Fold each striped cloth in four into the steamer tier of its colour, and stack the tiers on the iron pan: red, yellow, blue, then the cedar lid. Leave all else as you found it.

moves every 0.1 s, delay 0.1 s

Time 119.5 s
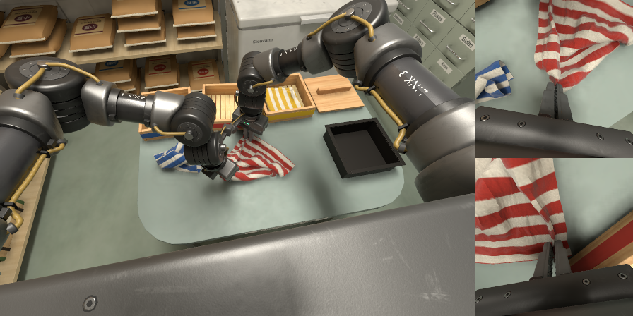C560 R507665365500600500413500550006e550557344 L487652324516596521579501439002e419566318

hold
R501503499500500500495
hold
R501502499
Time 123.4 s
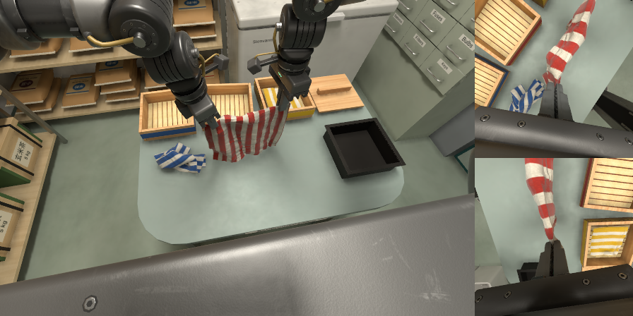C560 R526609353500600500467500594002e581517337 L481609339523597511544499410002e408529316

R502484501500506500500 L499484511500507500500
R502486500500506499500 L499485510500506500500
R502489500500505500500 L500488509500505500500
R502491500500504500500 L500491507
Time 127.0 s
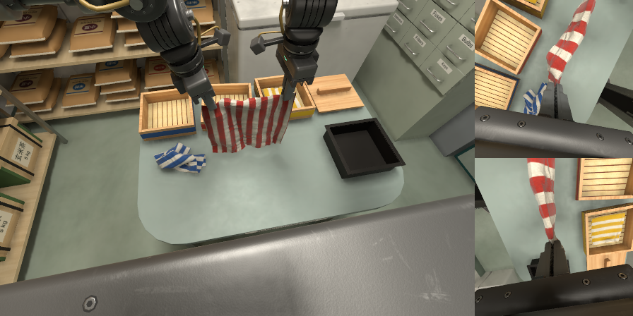C560 R528602353500600499477501597002e582512335 L481601344524597508534499406002e409524315

hold
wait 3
R500500500 L500500500
R500502502501500500500 L499503503501500500500
R500505505 L499506505
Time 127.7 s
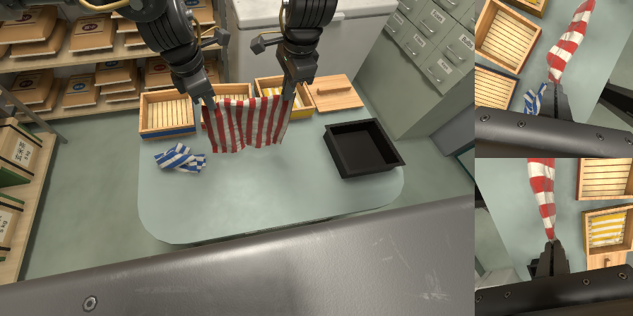C560 R528602353500600500477500597002e582512335 L481601345524597508534500406002e409524315

R499509509 L498509508
R498511511 L498511510
R498512512 L497513512
R498513512 L497514512
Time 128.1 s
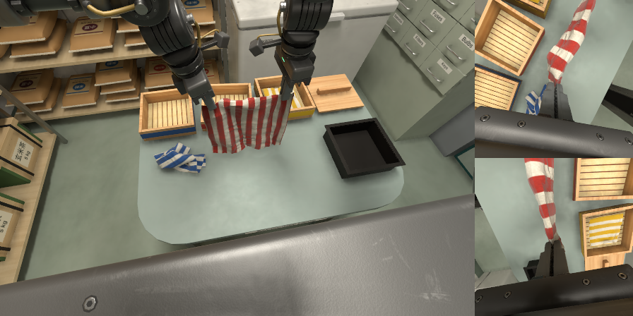C560 R527606357500600500477500597002e581515337 L480605348524597509534500406002e409527316

R498514511 L497514511
R498514510 L498514510
R499514508 L498514508
R500513506 L499514505
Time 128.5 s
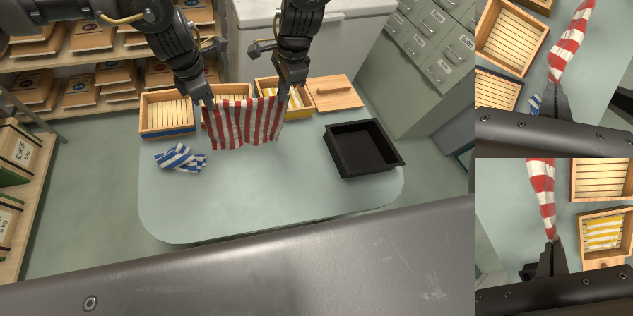C560 R527611361500600500477500597002e579519338 L479611352524597509534500406002e410531317

R500513502 L500513501501500500500
R500513498 L501513498
R501513495 L501513495
R501513492 L501513493
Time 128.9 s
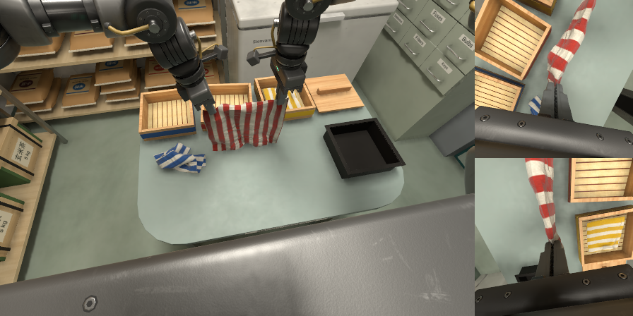C560 R527616361500600500477500597002e578522340 L479616352524597509534501406002e410535317

R502513491 L501513491
R502513490 L502513490
R502513489 L502513489
R502513489e502506501 L502513489
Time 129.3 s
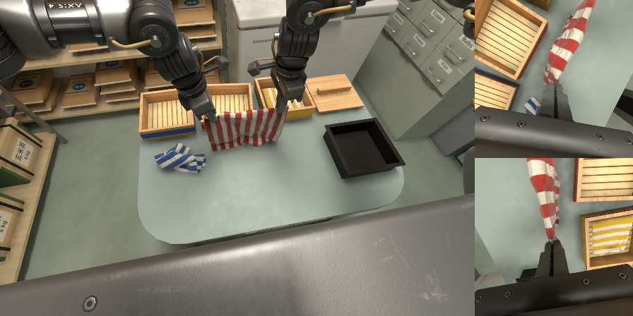C560 R527621357500600500477500597002e580525340 L480621349524597510534501406002e409538318

R502512488e503503500 L502512488
R502511488 L502511488e499504500
R502510486 L502511486
R502510486 L502510486
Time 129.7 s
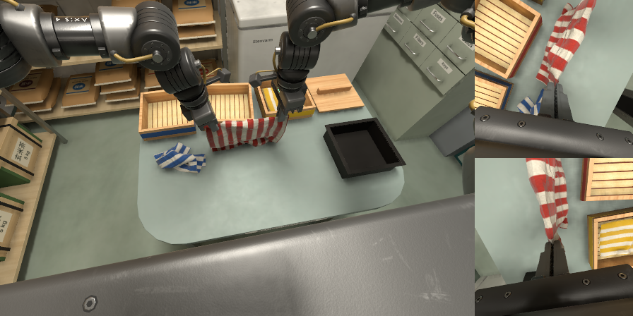C560 R528625353500600500477500597002e580527340 L481625344524597510534501406002e409540318

R503510484 L503510484
R503510484 L503510484
R503510484 L503510484
R503510485 L503510485
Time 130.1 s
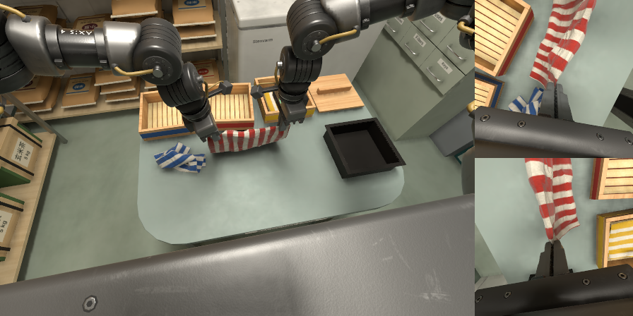C560 R529629347500600500477500597002e582530340 L482629338524597510534501406002e409543318

R503511485 L503511484
R503511485 L503512484
R503512484500499500500 L502512484
R503513483 L503512484
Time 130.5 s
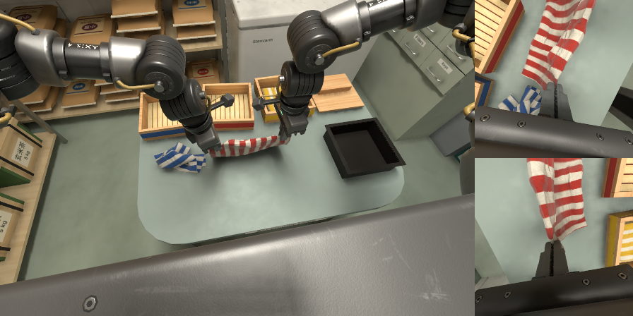C560 R530633341500600500477500597002e583533341 L483633332524597510534501406002e409547318

R503513482 L503513483
R503513482 L503514482
R503513483 L503514483
R503513483 L503513483
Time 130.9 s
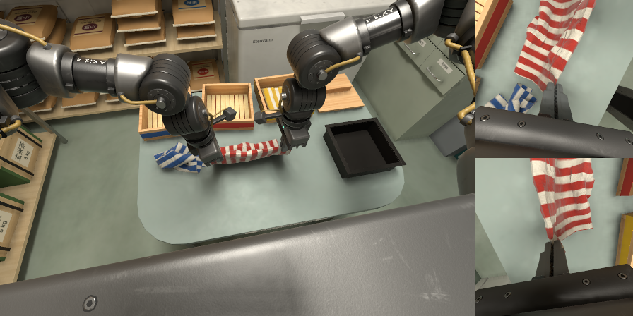C560 R531638335500600501476500597002e583536341 L484638327524597510534501406002e409550318

R503512485 L503512484
R503512485 L503511485e505508500
R503511487 L503510487e505507500
R502509488 L502509489e504506500
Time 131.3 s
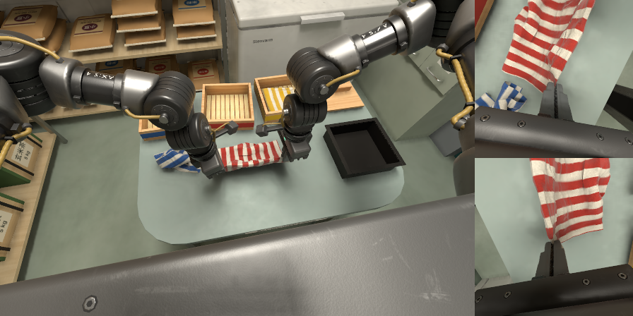C560 R533644329500600500476500597002e583542342 L485643320524597510534501406002e411556318

R501507491 L502507491e502507500
R501505493 L501506492e502505500
R501503496
hold
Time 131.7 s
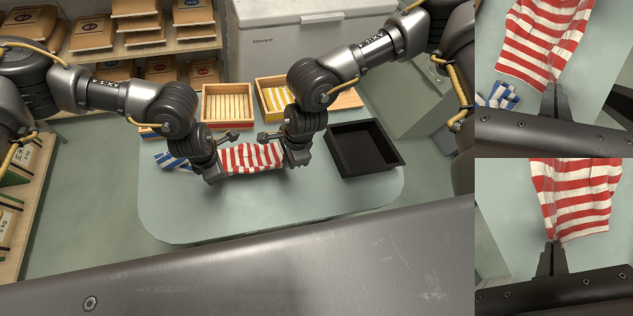C560 R533645326500600500476500597002e582544342 L486645318524597510534501406002e412557318

R500500499
hold
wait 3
R499501502500501500500 L500501502499501500500
R499502504 L499502505
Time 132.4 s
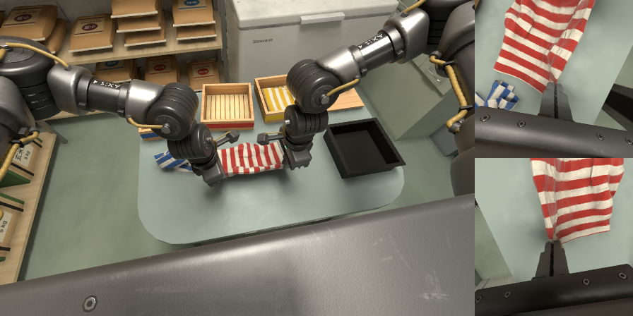C560 R533645326500600500476500597002e582544342 L486645317524597509534501406002e412557318

R499503507 L499503507
R498504509500501501500e500499500 L498504509
R498504510e500499500 L498505511500501500500
R498505510500501500500e498501501 L498505512
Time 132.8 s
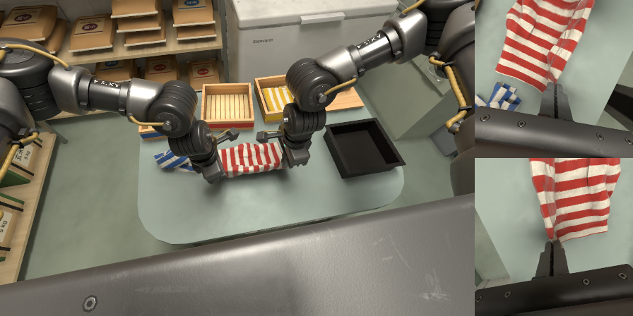C560 R533647329500600500478500597002e582544342 L485647320524597508533500406002e411558317

R498505510 L498505511
R498506510500501500500 L498505511
R498506511 L498507512500501500500
R498506512 L498507513
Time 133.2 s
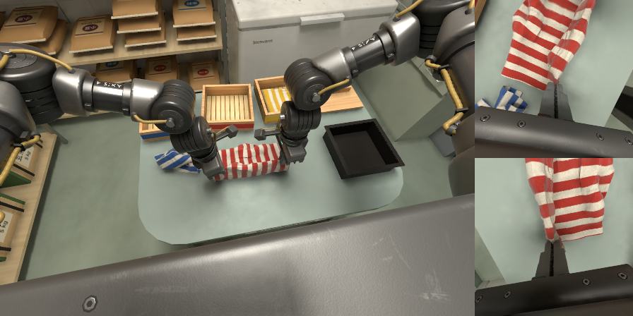C560 R532650333500600500479500598002e582547342 L484650325524597508532500405002e411560317

R498507513500501500500 L498508514
R497508513 L498508514
R497509513 L497508515500501500500
R497509512500501500500 L497509515
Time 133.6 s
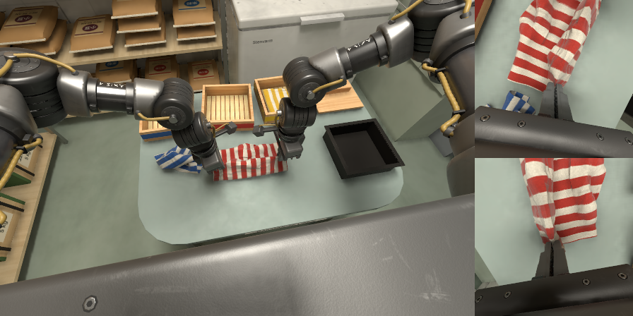C560 R531653338500600500479500598002e581549342 L484653330524597508531500405002e411562317

R498509511 L498509513
R498509510 L498509511
R498509509 L498509509
R498509508 L498509509
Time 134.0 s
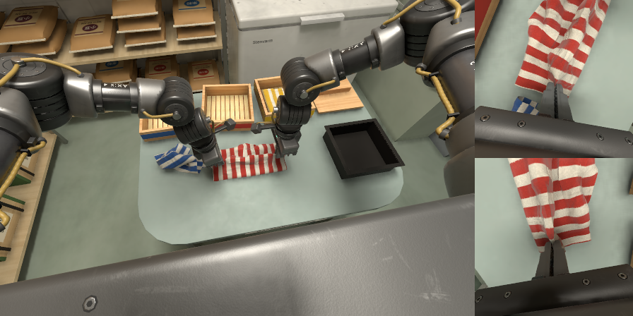C560 R530656342500600500480500598002e580551342 L483656335524597507530499405002e412564317

R498510507 L499509508
R499510506 L499509508
R499511506 L499510507
R499510506 L499510507
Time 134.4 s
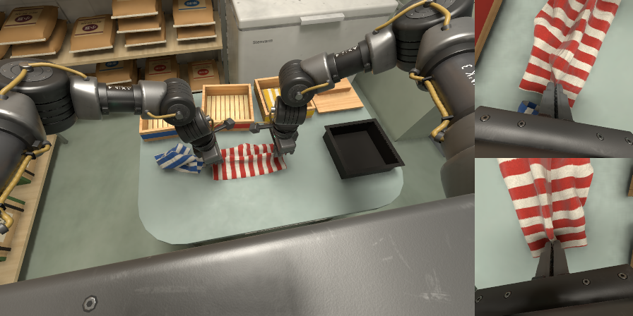C560 R529660344500600500480500598002e578554342 L482660338524597507530499405002e413566316

R499509505 L500509506
R499508504 L500507505
R499507503 L500506504
R500505502 L499505503
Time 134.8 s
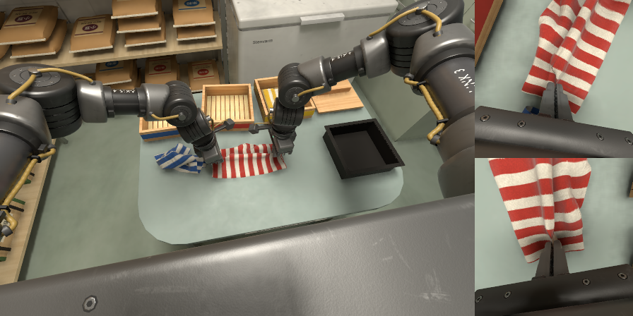C560 R529664346500600500480500598002e577557342 L482663340524597507530499405002e414568316

R500502502
hold
L500500500
hold
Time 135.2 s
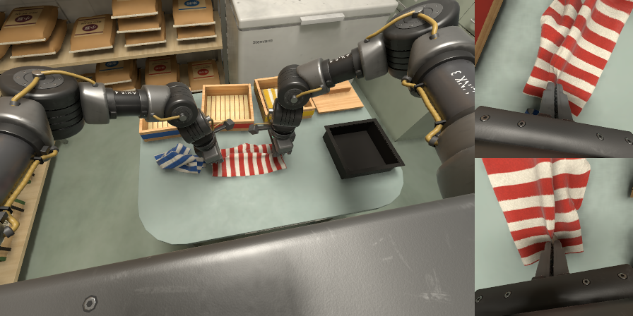C560 R529664347500600500480500598002e577557342 L482664341524597507530500405002e414569316

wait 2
R500501500 L500501500
R500502500
L500502500
R500502499
L501502500
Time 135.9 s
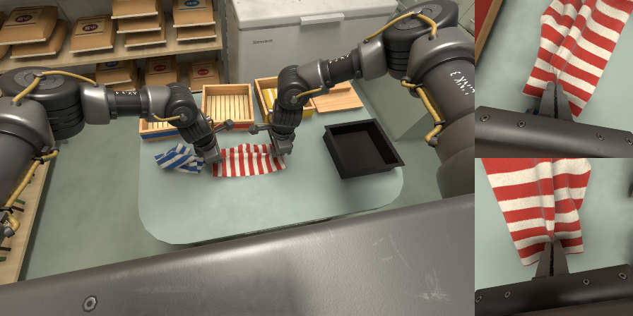C560 R529665347500600500480500598002e577557342 L482665341524597507530500405002e414569316

R500502499
hold
R500502500 L500501500
hold
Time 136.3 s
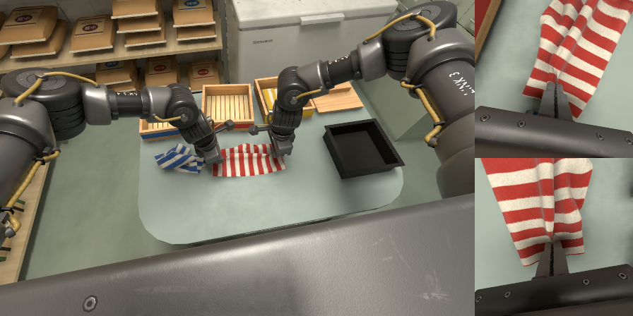C560 R529666347500600500480500598002e577558342 L482665341524597507530500405002e415569316

R500502500 L500502500
R500502500
hold
hold
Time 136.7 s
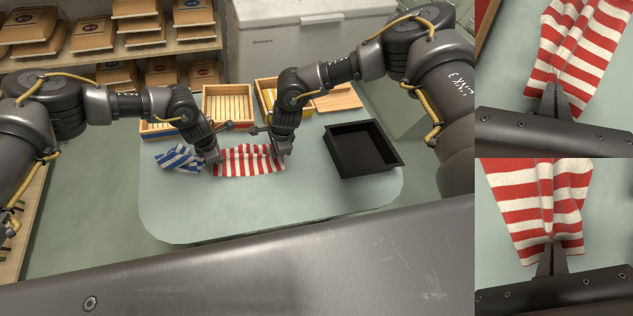C560 R529666347500600500480500598002e577558342 L482666341524597507530500405002e415570316

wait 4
R500501501500500500510 L500502501500501500510
R499501502500500500507 L500501502500501500507
R499501504500500500511 L499501503500500500511
R499501504 L498501504
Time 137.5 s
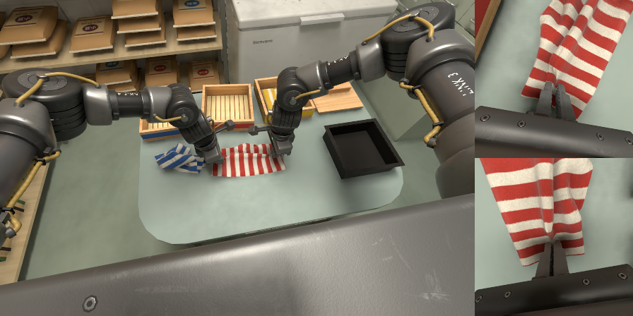C560 R529666348500600500480500598009e576558342 L482666342524597507530500405008e415570316

R499501504500500500511 L498501504500500500511
R499501504 L498501504
R499501504500500500506 L499501505500500500506
R500501505 L499501505
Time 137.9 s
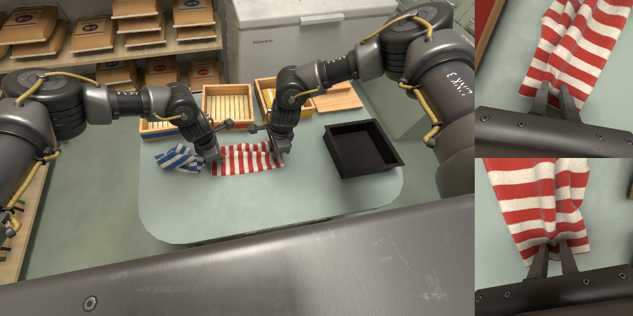C560 R528666349500600500480500598025e576558343 L482666343525597507530500405025e415569316

R500501505500500500506 L499501505500500500506
R500501505 L498501504
R499501504500500500506 L498501504500500500506
R499501504 L498501504
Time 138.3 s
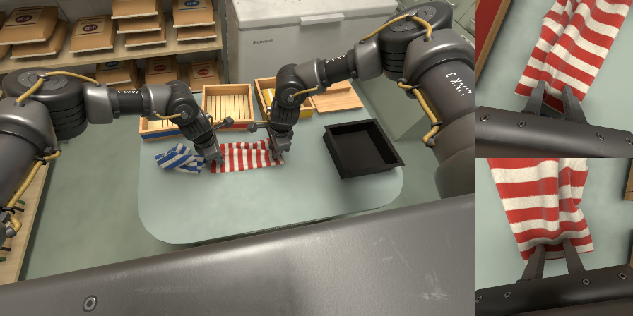C560 R528666351500600500480500598037e575558343 L481666345525597507530500405037e415569316

R499500503
R500497502 L499498502
R500496501 L499497501
hold
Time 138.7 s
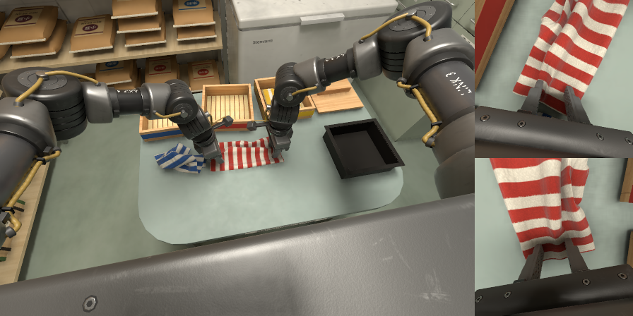C560 R528665351500600500480500598037e575558342 L481665345525597507530500405037e415569316

hold
hold
R500496500 L499496500
R500492500 L499492500
R500488500 L498488500
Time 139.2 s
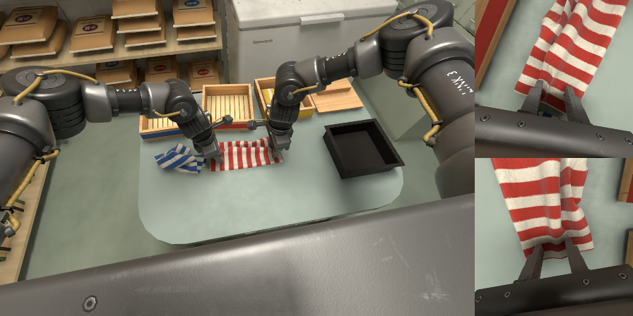C560 R528664351500600500480500598037e576557342 L481664345525597507530500405037e414568316

R500486499 L498486499
R500485500 L498485499
R500485500 L498485500
R500486502500502500500 L498486500499499501500
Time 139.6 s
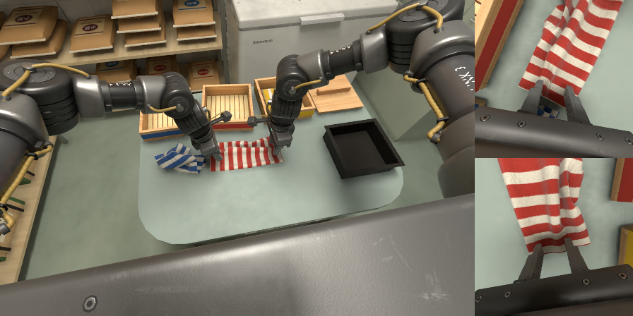C560 R528659351500600500480500598037e577553343 L480659345525597508530500405037e412565317

R501487504500503500500 L497487502499497502500
R501487507500506500500 L495487504499494503500
R502487510500508500500 L494487505498492504500
R502487512500509500500 L494488506498491505500
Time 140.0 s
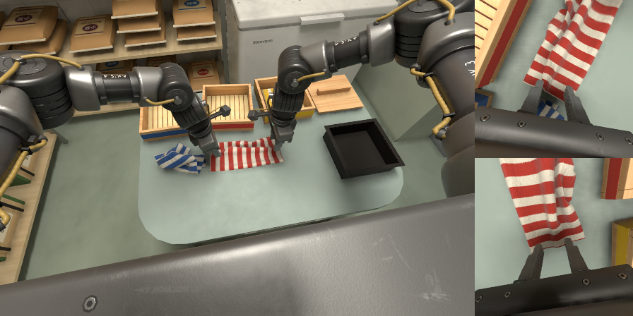C560 R528654353500600500485500599037e578550343 L478654346522597508535500406037e413561317

R502489512500509500500 L495489506498491506500
R502491511500508500500 L495491505498492505500
R501493508500507500500 L496493504498493504500
R501495505 L497496503
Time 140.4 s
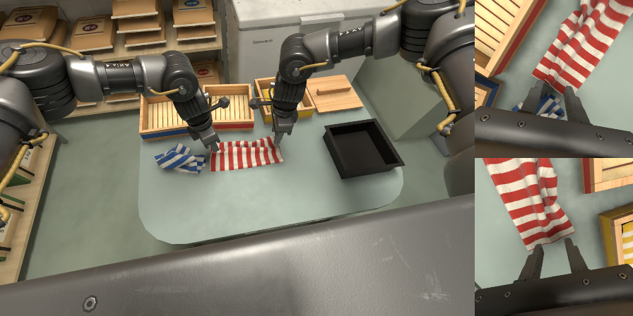C560 R529650357500600500497500600037e579548342 L476650348514599507545500411037e416558319

L499498501500498501500
hold
hold
hold
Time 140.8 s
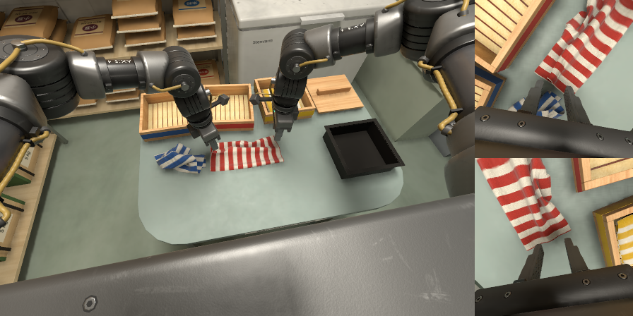C560 R529649358500600500499500600037e579548343 L476649349513599507548500412037e417557319

R500500499500496500500 L501502500500503501497
R500500499500492500500 L501504499500505502496
R500500499500489500500e497494501 L502505498499508504500
R500500499500487500500 L503506497499510504500
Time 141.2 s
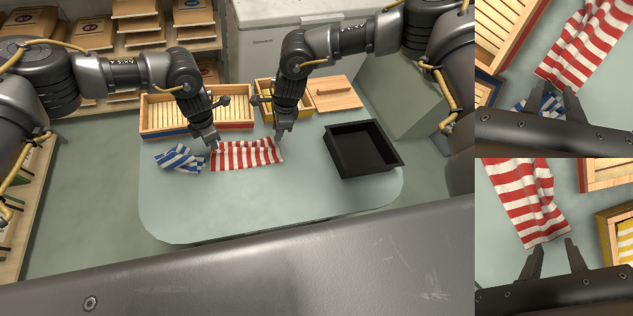C560 R529649358500600500491500600037e579547343 L476650348511599506543501410033e419558319

R500500498500484500500 L504506497499511505500
R501500497500483499500 L503507497500512505496
R501500497500481499500 L503507497500512505500
R501500498500481500500 L502508498500512505500e516498501
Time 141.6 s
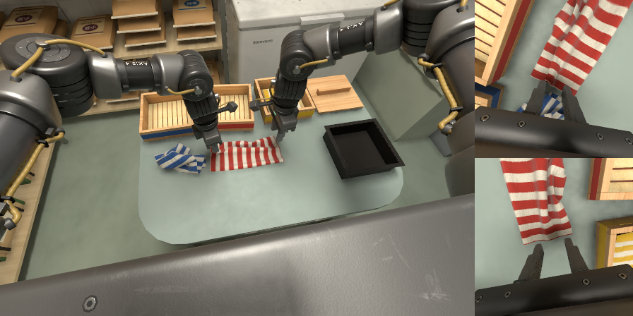C560 R530649357501600500469500595037e577545343 L477653347505600504529502404029e425557320

R500500498500480500500 L503508498499511504500e517498501
R500500498500480500500 L503508498499509504495
R501500497500479500500 L503508498500507503500
R501500497500480500503 L502508498500506502500
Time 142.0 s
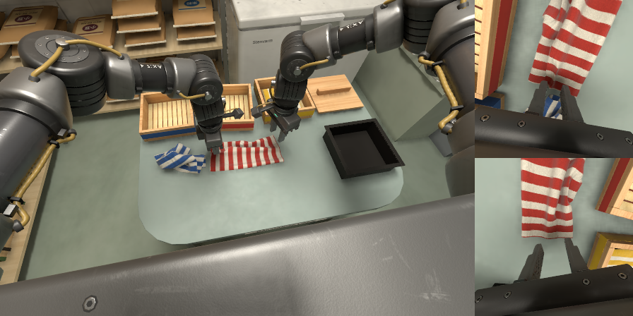C560 R530649356500600500445500584037e577544343 L479656347500600503516503401024e431557320

R501500497500481500500 L501508499500504501500
R500500498500481500500 L500509499500503500500
R500500498500482500500e504504500 L500510500500502500500
R500500498500483500500 L500510500
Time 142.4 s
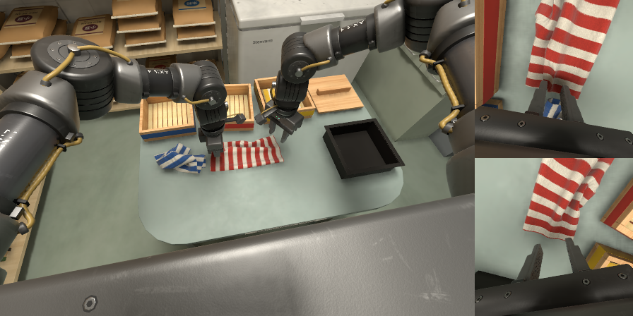C560 R530649356500600500426500567040e578544343 L479660346500600503511503401024e433560320

R501500498500485500500 L501510500500501500500
R501500498500487500500 L502510499500501500500
R500500498500489500500 L501508500500501500500
R500500499500492500500 L500505500500501500500
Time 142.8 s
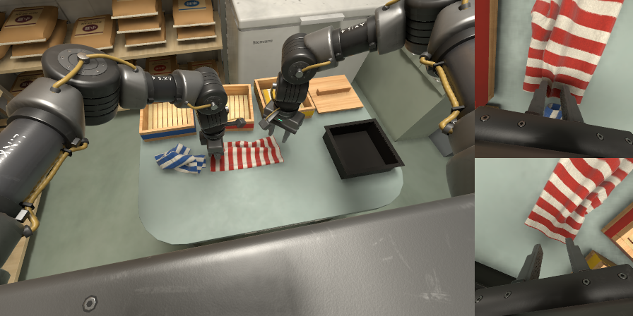C560 R530650355500600500415500553040e578544343 L479663346500600502510502401024e434562319

R500500499500495500500
L500501500
hold
hold
hold
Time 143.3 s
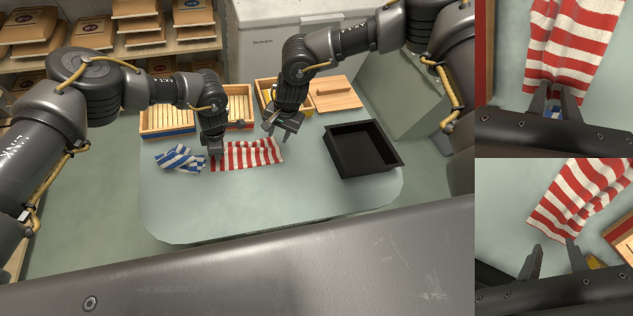C560 R530650355500600500413500549040e578544343 L479664346500600502510502400024e434563319

hold
L500502500
L500503500
L500503499
L500503500
L499503500
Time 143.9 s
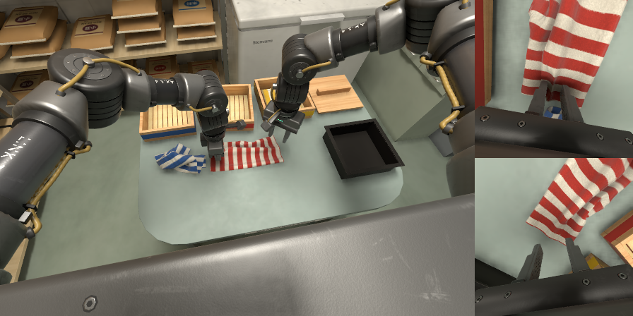C560 R530650355500600500413500549040e578544343 L479665346500600502510502400024e435564319

L499503500
L500502500
L500503500500500500506
L500503502
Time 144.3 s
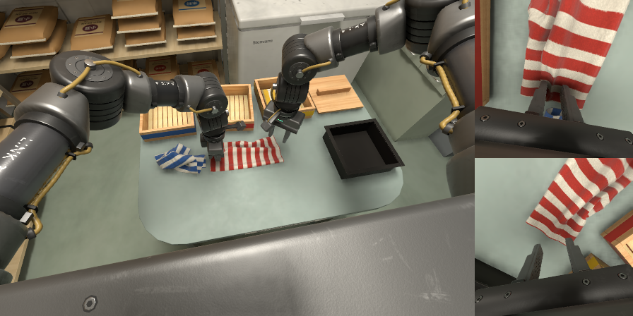C560 R530650355500600500413500549040e578544343 L479666346500600502510502400024e435565319

L500503503499500500511
L500503504
L500503503499500500506
L499503504
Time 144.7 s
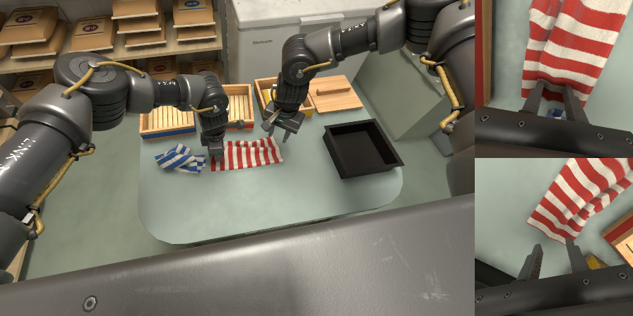C560 R530650355500600500413500549040e578544343 L479667348500600501510501400039e436565319

L499503504500500500506
L499503504
L499502503500500500507
L499503504
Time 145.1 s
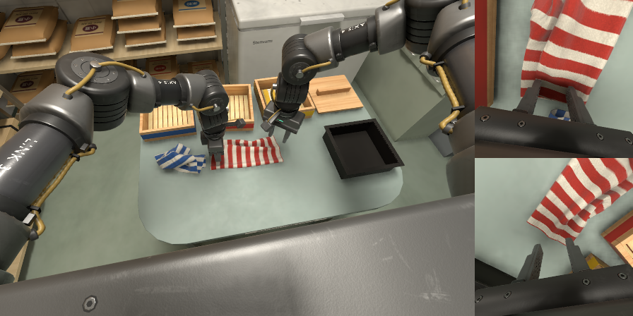C560 R530650355500600500413500549040e578544343 L479667349500600501510501400050e436565319

L499503504499500500506
L499502504
hold
L499503502
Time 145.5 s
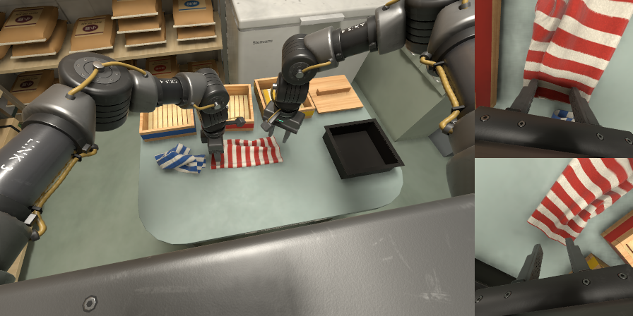C560 R530650355500600500413500549040e578544343 L479667350500600501510501400055e437565319

hold
hold
hold
R500500501500497500500 L500497500
R500501500500494500500 L500492500
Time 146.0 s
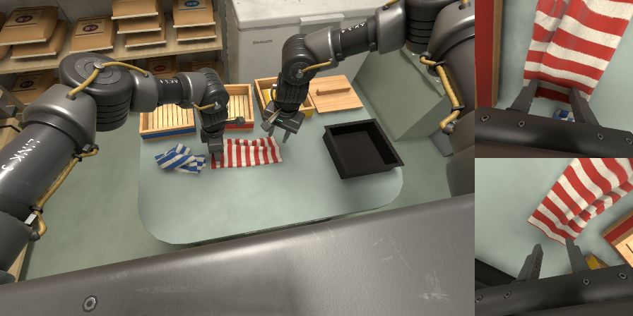C560 R530650355500600500413500549040e578544343 L479667350500600501509501400055e437565319

R500501500500492500500 L500486501
R500501499500490500500 L499482500
R500501499500489500500 L500480499
R500501499500488500500 L500480499500500500503
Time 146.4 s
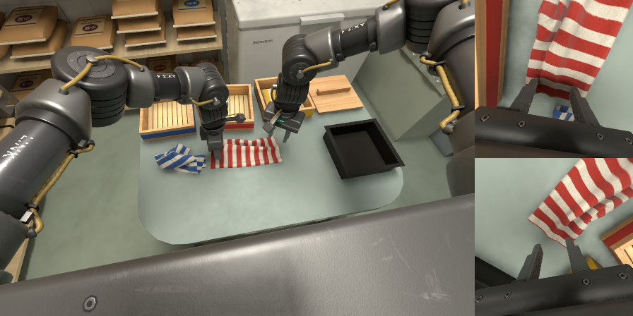C560 R530650355500600500408500539040e578544343 L479661350500600501510501400056e435561319

R500501499500487500500e502502500 L498482499
R500501499500486500500e504508499 L494484499500500500504
R501502499499485500500 L489484498500499500500
R500502499500485500500 L484484496500498500500
